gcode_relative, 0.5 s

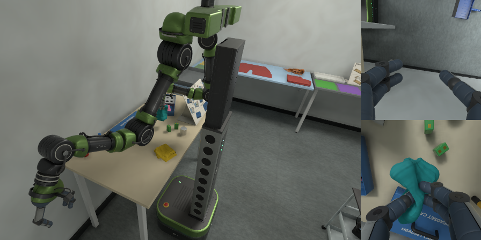R 378 -183 192, 0 0 -100, -52 85 0, 0, tips 0 -9 146, 12 5 147, -12 7 147. L 182 845 371, 0 0 -100, -8 100 0, 55, tips 0 37 146, 12 -36 147, -12 -35 147. Base. Camera -309 1025 1014, 33 -76 -56, -90 -43 6

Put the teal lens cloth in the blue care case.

T1 G91 G1 X22.9 Y-56.7 Z-14.2 A0.7 B0.4 C-5.0 S0.0
T2 G91 G1 X0.0 Y0.0 Z0.0 A0.0 B0.0 C0.0 S55.5
